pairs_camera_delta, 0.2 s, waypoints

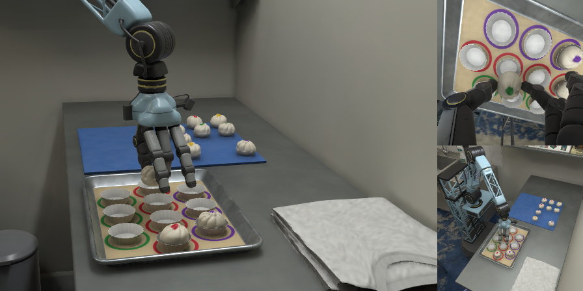R -141 53 1244, -1 96 29, 53 25 -81, 45, tips 0 -37 176, 30 110 168, 0 31 178, -30 110 168. Base. Camera 523, 3 -95 -30

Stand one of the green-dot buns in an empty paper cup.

position x=-14 y=+16 z=-54 rotation rx=-0.6 ry=-1.4 rz=-0.7 grip=-14 thumb thumb_x=+0 thumb_y=+2 thumb_z=-1 index index_x=+0 index_y=+1 index_z=-1 middle middle_x=+0 middle_y=-3 middle_z=-1 ring ring_x=+0 ring_y=+0 ring_z=+0 | base forward=+0 left=+0 turn_left=+0.0
